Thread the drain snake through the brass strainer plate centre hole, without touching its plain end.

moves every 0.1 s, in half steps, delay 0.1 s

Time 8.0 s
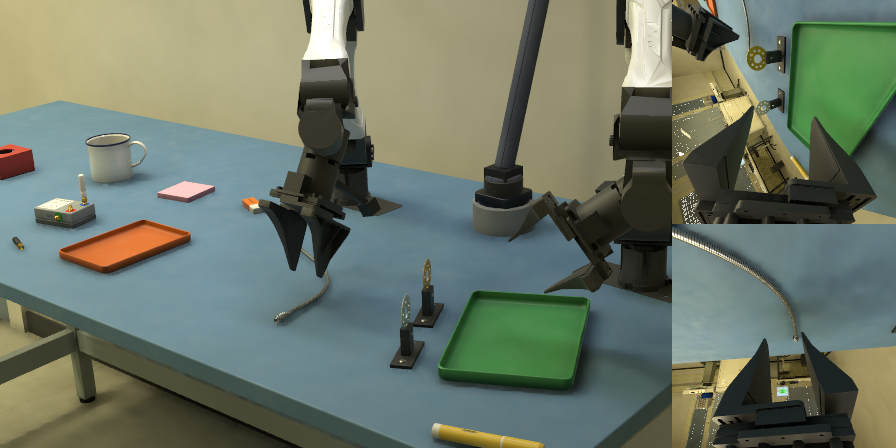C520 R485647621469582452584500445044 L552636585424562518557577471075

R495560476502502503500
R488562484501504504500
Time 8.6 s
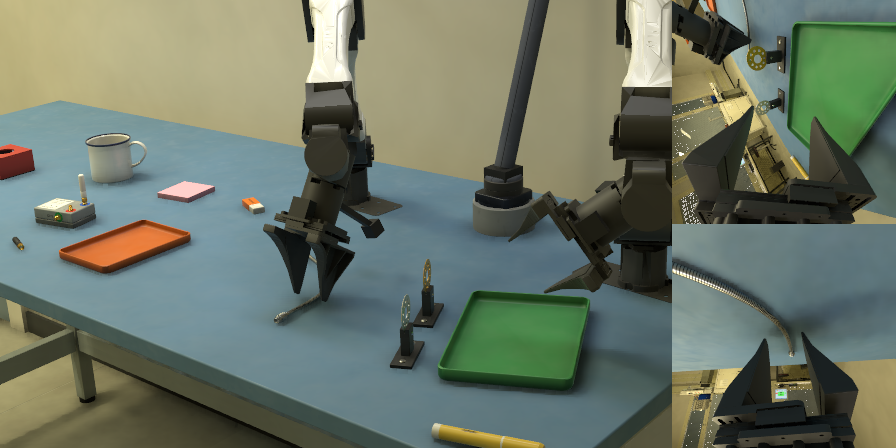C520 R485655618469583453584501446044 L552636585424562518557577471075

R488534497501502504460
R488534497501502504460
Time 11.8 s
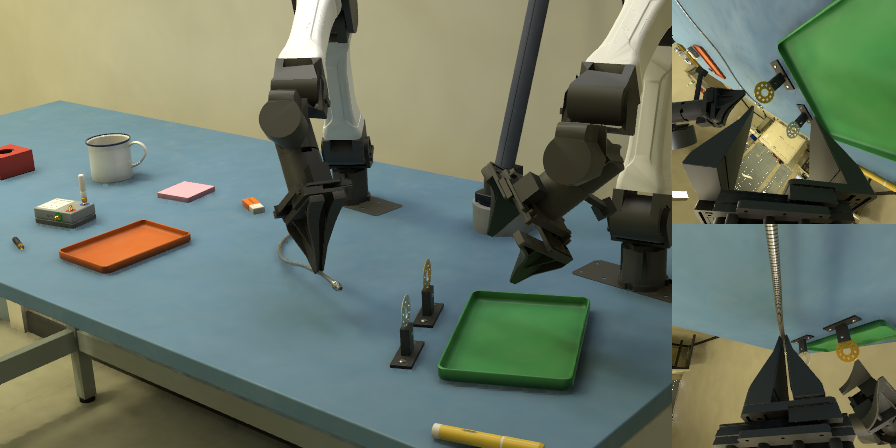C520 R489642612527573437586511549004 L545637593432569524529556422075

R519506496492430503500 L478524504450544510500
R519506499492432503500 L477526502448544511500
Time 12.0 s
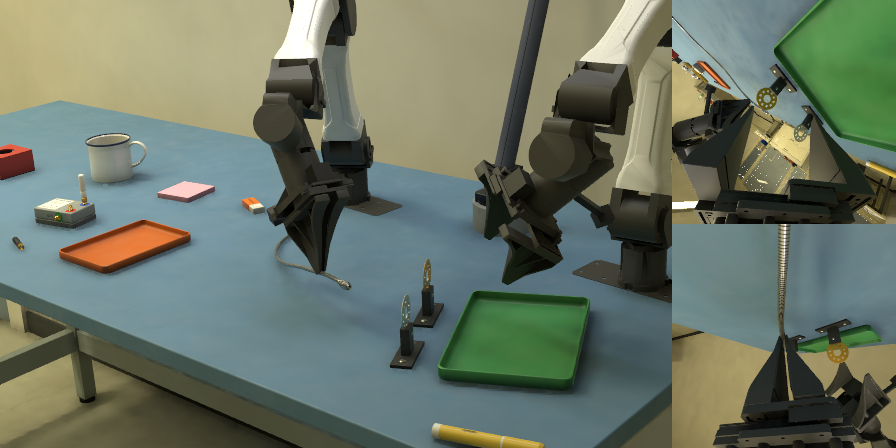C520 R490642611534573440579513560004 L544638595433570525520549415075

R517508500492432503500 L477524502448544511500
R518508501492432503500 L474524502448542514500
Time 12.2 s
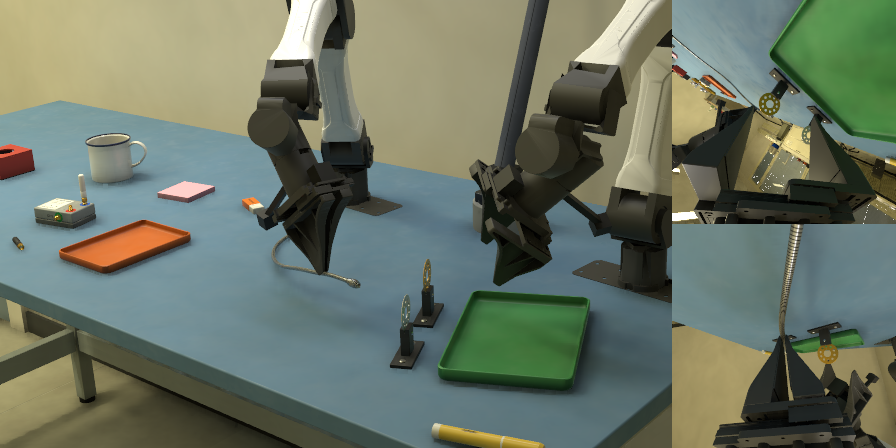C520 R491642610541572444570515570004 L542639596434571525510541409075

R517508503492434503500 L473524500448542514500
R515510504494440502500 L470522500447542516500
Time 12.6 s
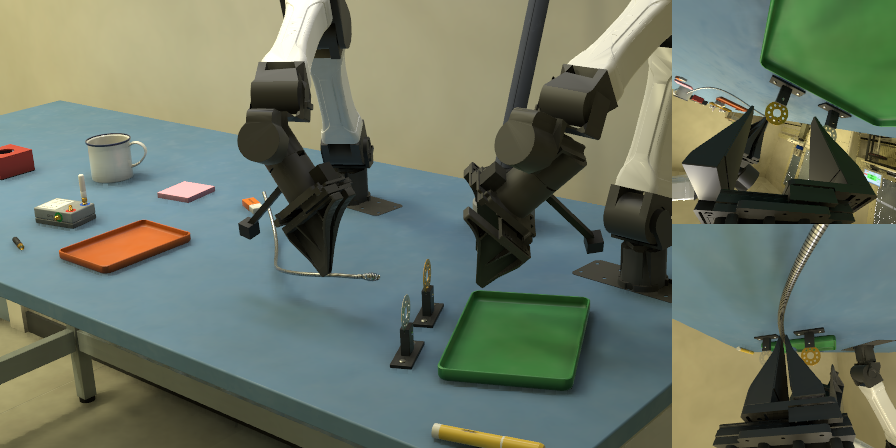C520 R492642609552572454548520585004 L539642598435572524490523403075

R532498506 L472514493458530514500
R533496501498490501500 L478510491467522512500
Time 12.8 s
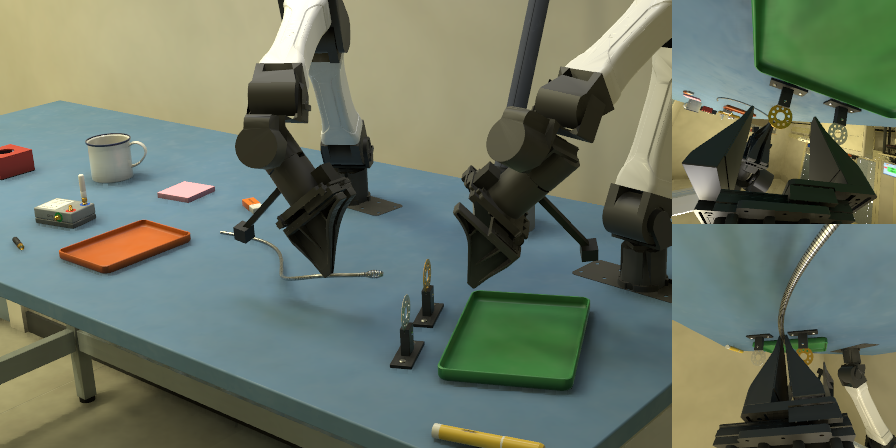C520 R493642610555572458540521589004 L538644599435573523480514403075

R528496497 L483506490473516510500
hold
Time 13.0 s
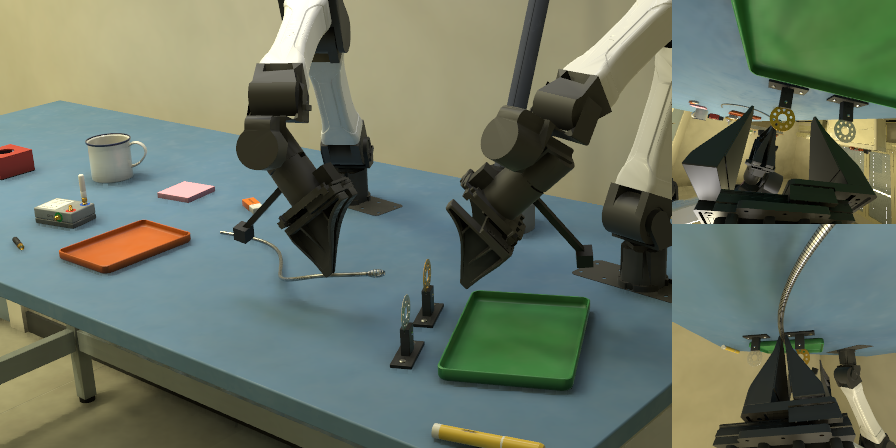C520 R494643610555573459538522590004 L536645599435573522474506404075

hold
hold
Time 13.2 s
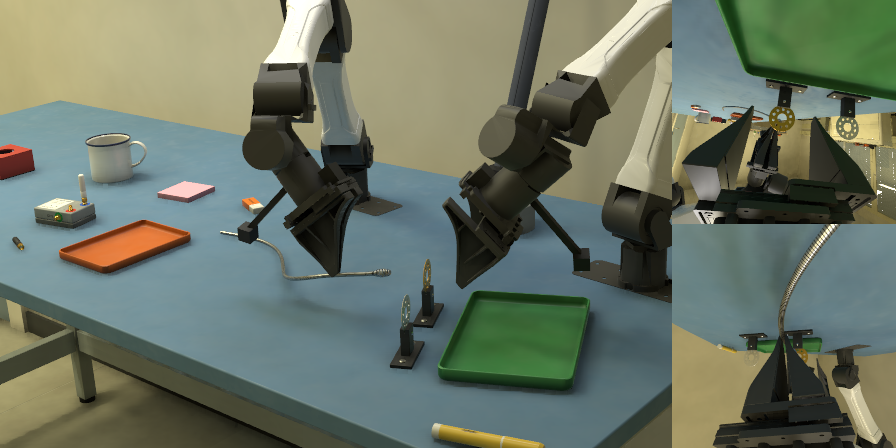C520 R496642610556573460537521591004 L535645599434572521472502404075

hold
hold
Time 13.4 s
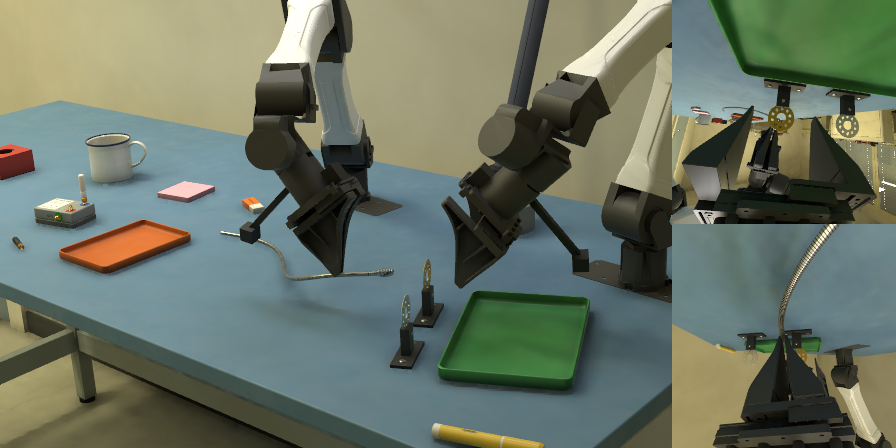C520 R497642610556573460536521591004 L535645598434572520471500404075

R511498494498500501500
R517498493498502501500
R526500488498504504500
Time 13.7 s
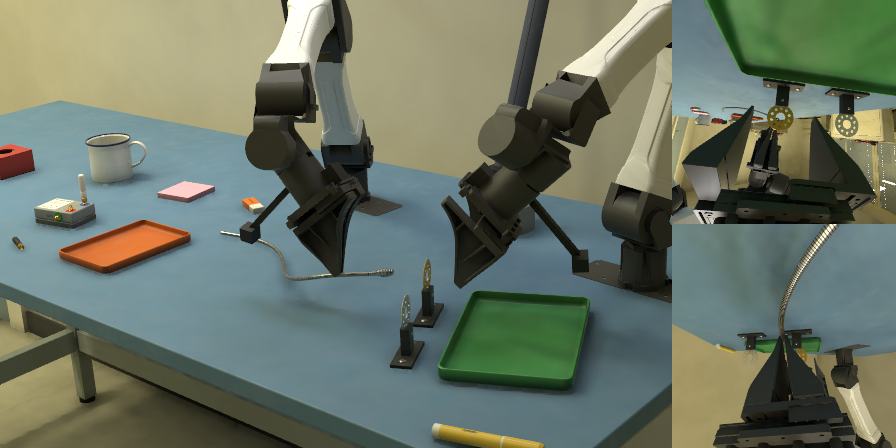C520 R497642610556573460536521591004 L535645598434572520471500404075

R534500485
R534500482
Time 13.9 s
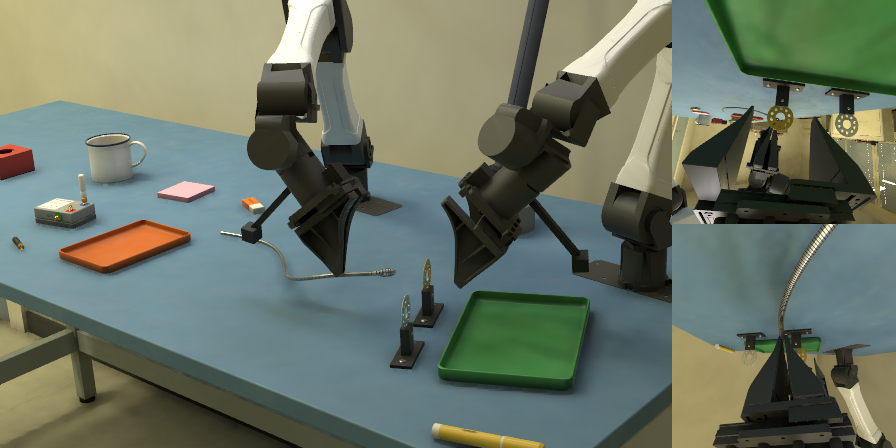C520 R498642610556573461536521591004 L535645598434572520471500404075

R531500485497504502500
R521498485
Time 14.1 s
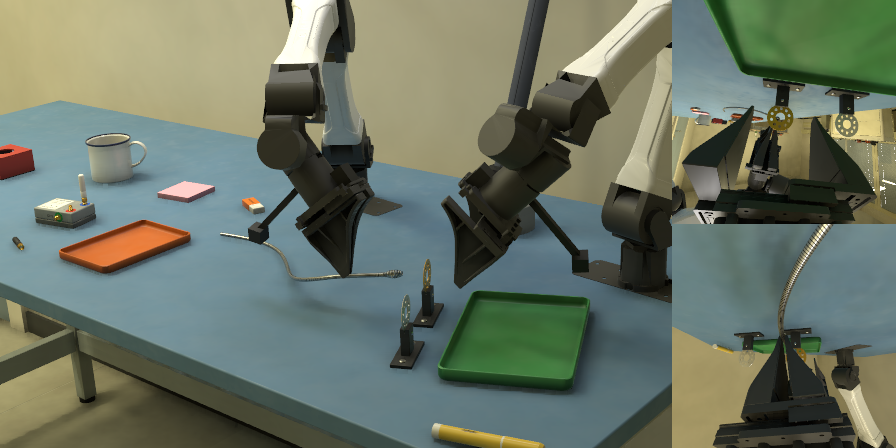C520 R501643609556573461536521591004 L535645598434572520471500404075

R515500487
hold
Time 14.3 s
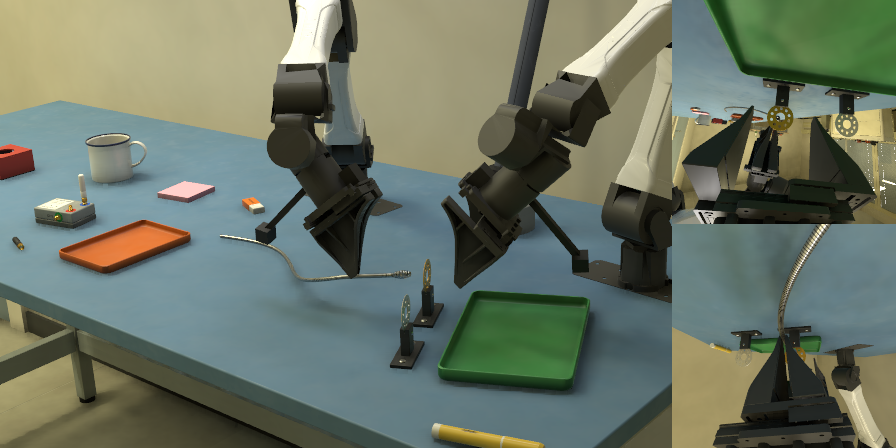C520 R503642609556573460536521591004 L535645598434572520471500404075

R506502491497504502500
R502502493
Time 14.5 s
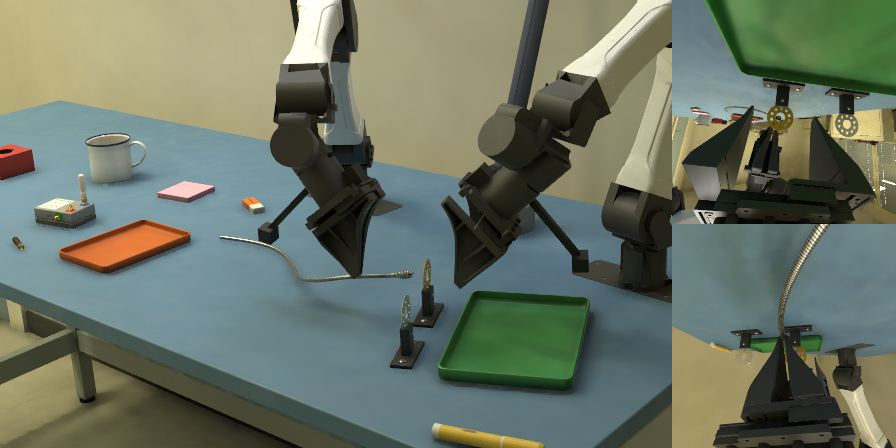C520 R504642608556573460537522590004 L535645598434572520471500404075

hold
hold
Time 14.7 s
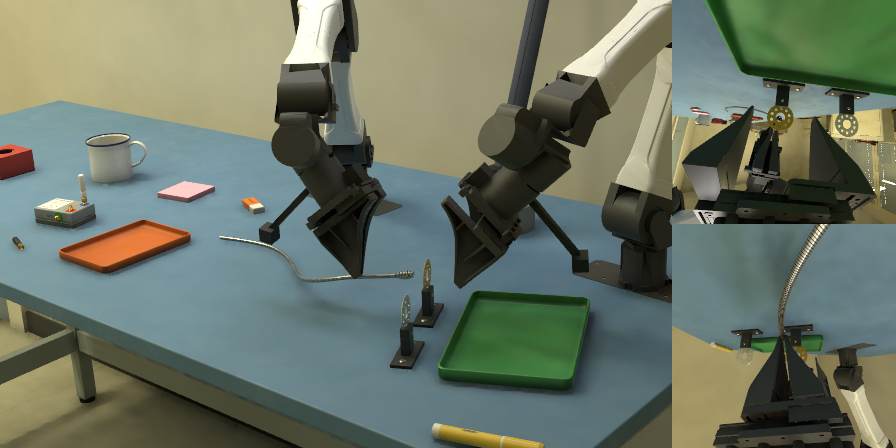C520 R504642608555573459537522590004 L535645598434572520471500404075

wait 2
R506500495497502502500
R512500493 L499502498494502502494
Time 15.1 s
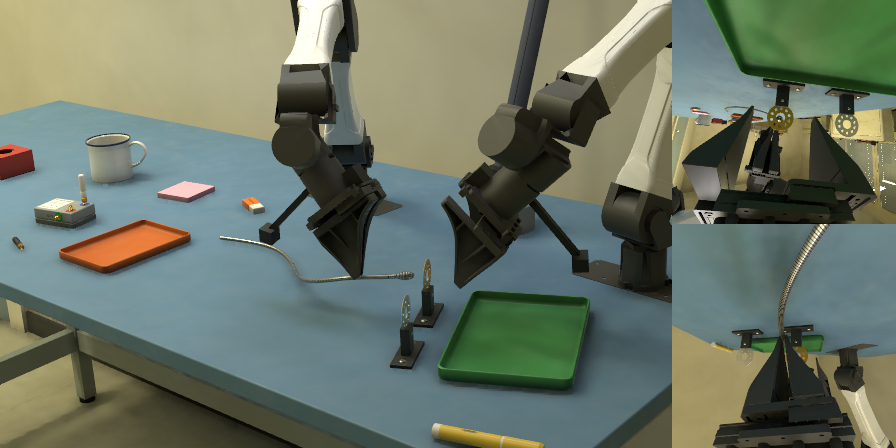C520 R504642608555573459537522590004 L535645598434572520471500404075

R516500491 L492502496496500501500
R520500490 L485502493498498501490
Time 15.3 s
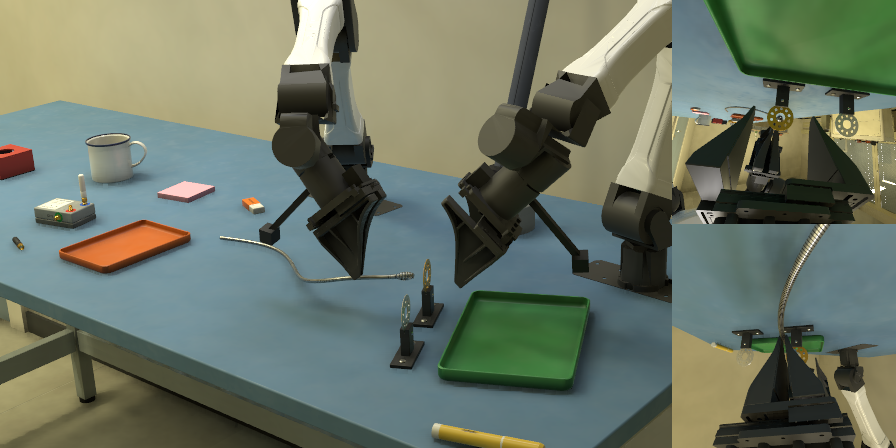C520 R504643608555573459538522590004 L535645598434572520471500404069

R522498489 L477502492
R525500487 L472502489497498502493
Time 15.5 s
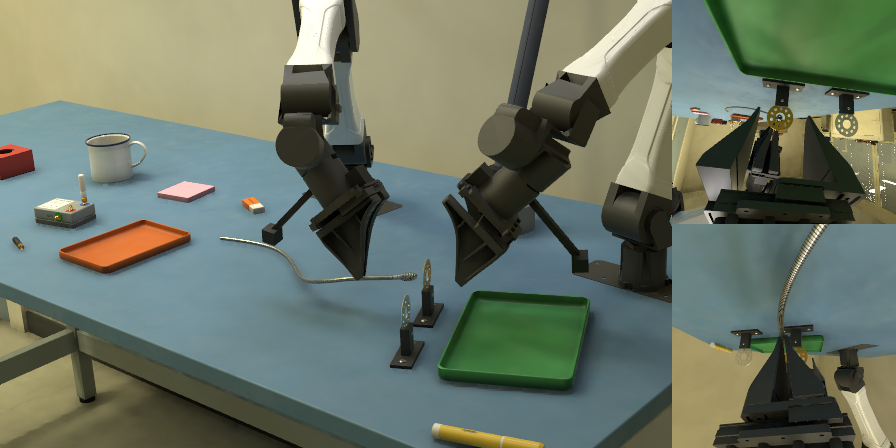C520 R505643607555573459537522590004 L534645598434572520471499404059

R531506485501502502500 L470502490
R539510479503502500500 L469496488496498505500
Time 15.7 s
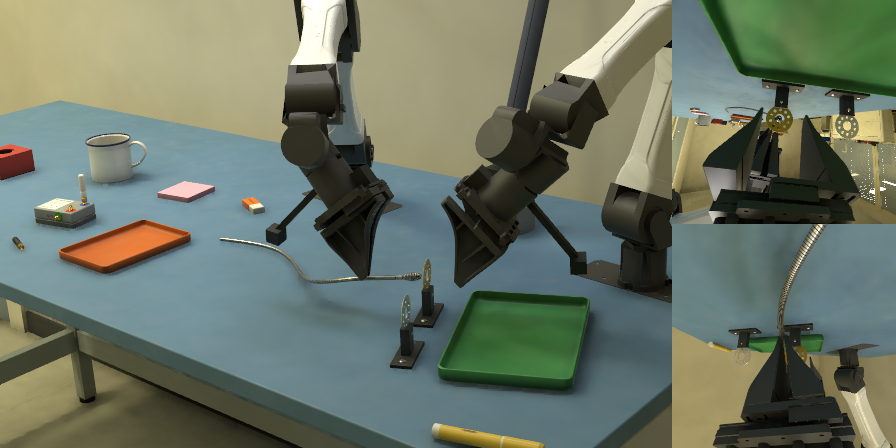C520 R507643607555573459537522590004 L534646598434573520471500404052

R549508469501502502500 L470492490
R557504456496502501500 L474492489
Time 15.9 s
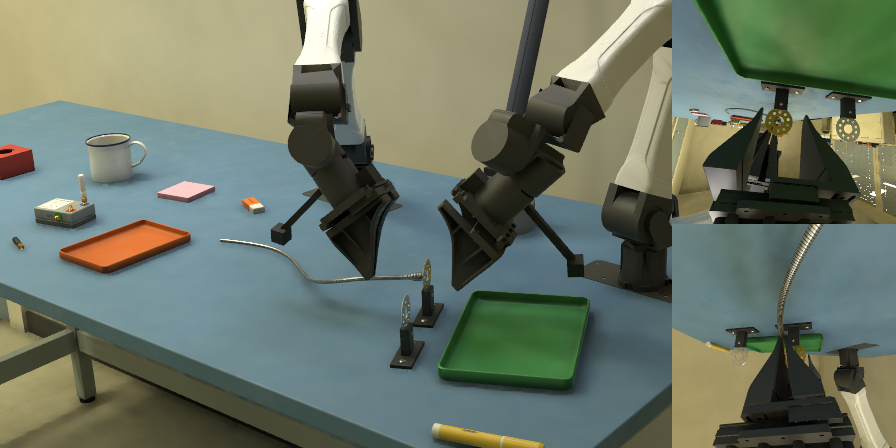C520 R509643607555573460537522590004 L533646598434573520471500404052

R563502454 L477490489
R562500457 L480490490496498505497
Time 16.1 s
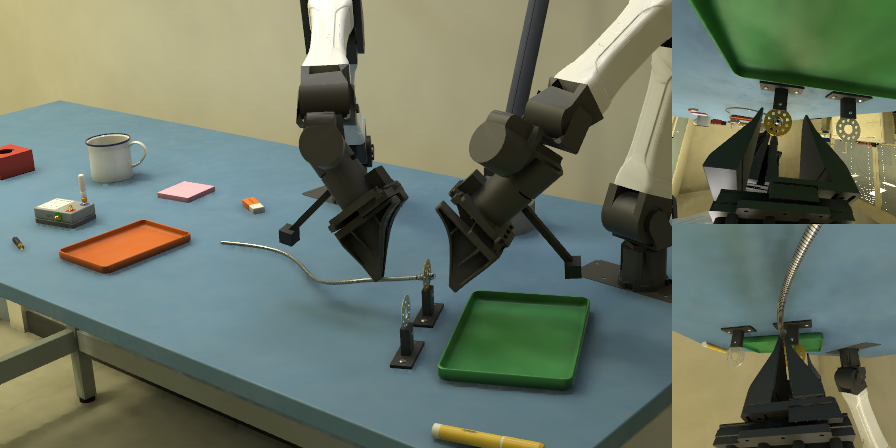C520 R512643605555573461537521591004 L532647598434572520471500404052

R550498460
R536498464496506501500
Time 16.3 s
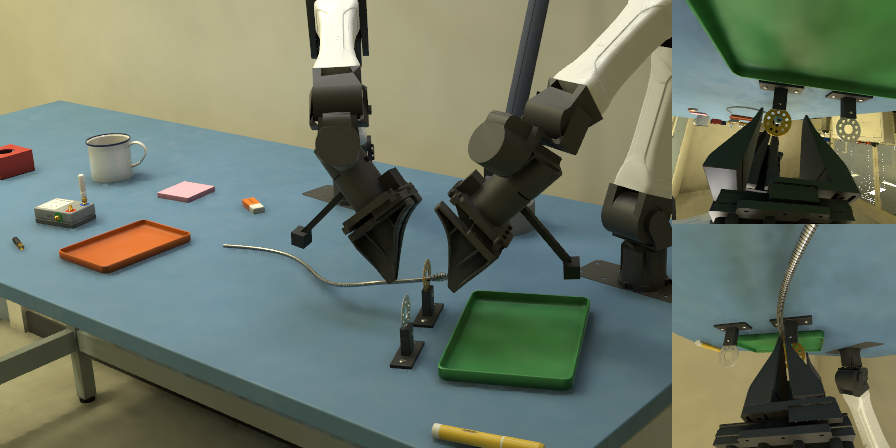C520 R517643604556573461536521591004 L532647598434572520471500404049

R520502470
L484490492
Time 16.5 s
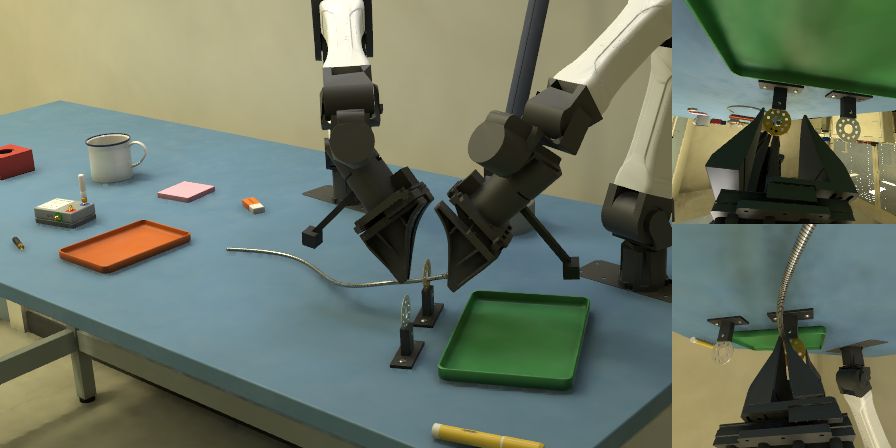C520 R521642602556573460536522591004 L532647598434572520471500404049

hold
hold
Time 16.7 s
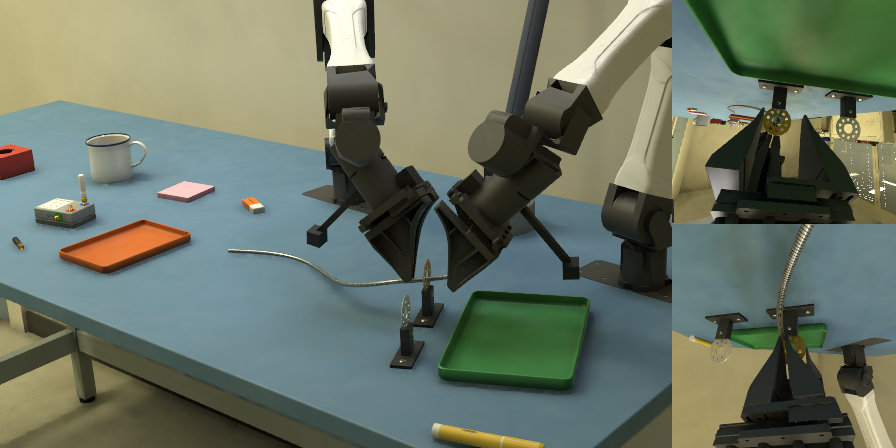C520 R522642602556573460537522590004 L532647598434572520471500404049

hold
hold
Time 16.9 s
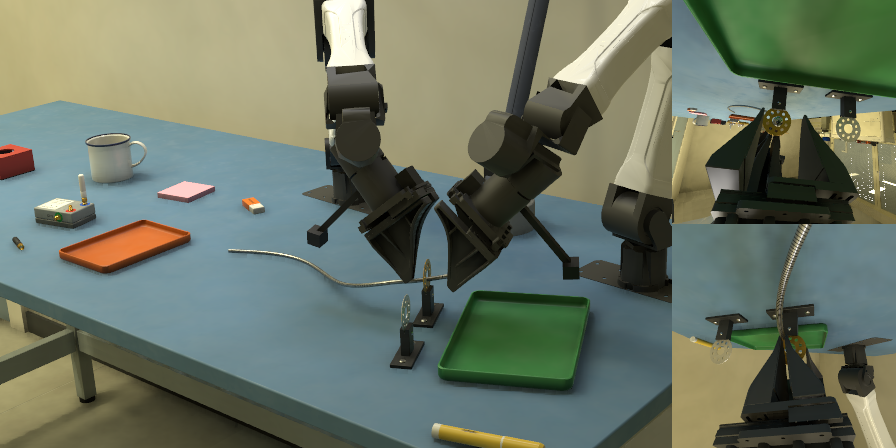C520 R522642602556573460537521590004 L532647598434572520471500404049

L484490492497498502460
L484490492497498502460
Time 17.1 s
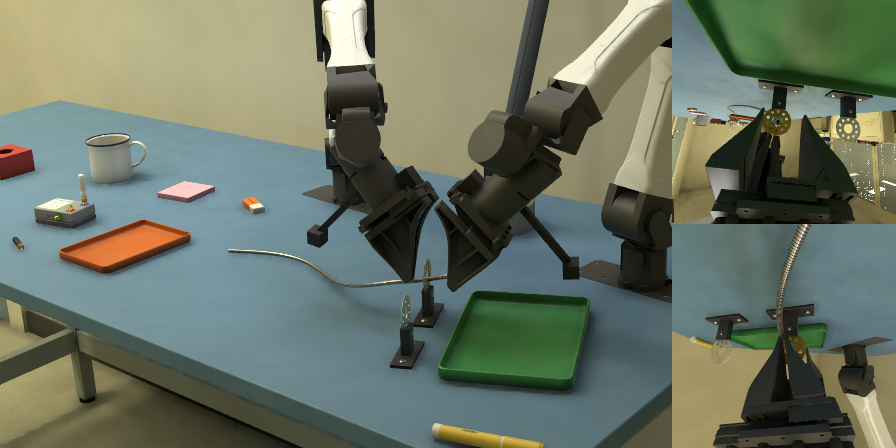C520 R522642602556573460537521590004 L532647598434572520471500404049

L484490492497500502464
hold
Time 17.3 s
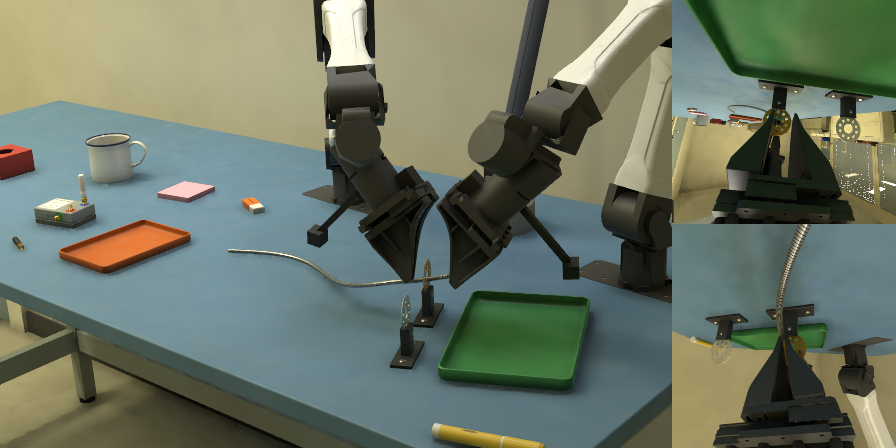C520 R522642602556573460538521590004 L532647598434572520471500404013

hold
hold
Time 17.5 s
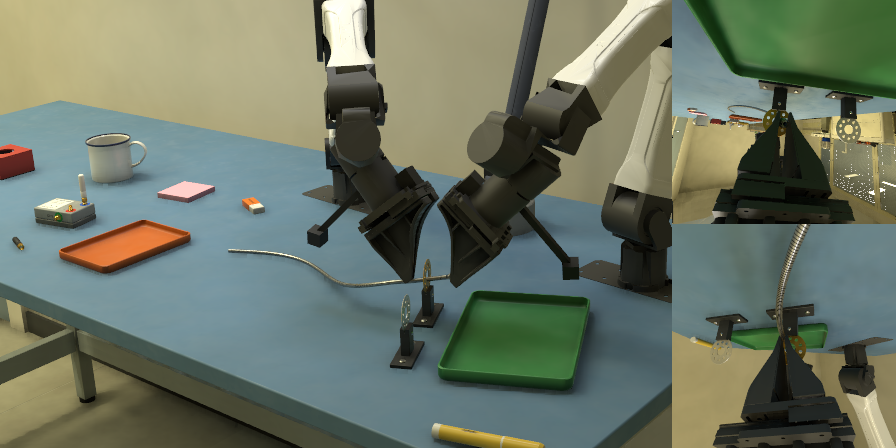C520 R522642602555573460538521590004 L531647598434572520471500404011

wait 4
R502508479497502502529
hold
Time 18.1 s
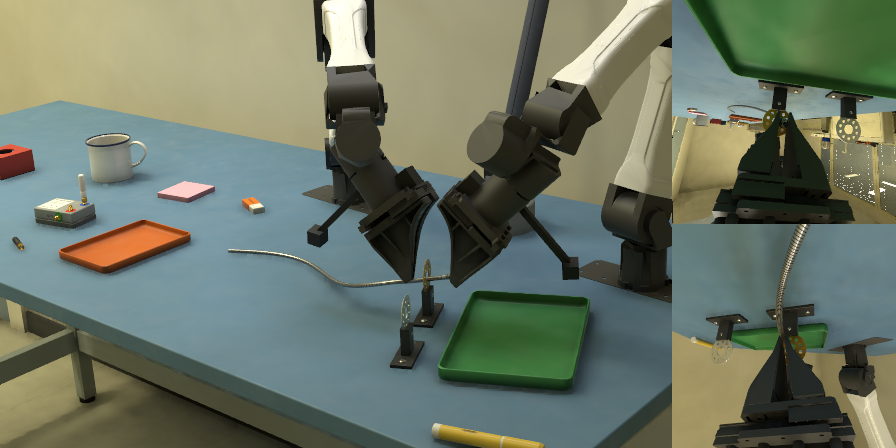C520 R522642602555573460538521590004 L531647598434572520471500404011

hold
hold
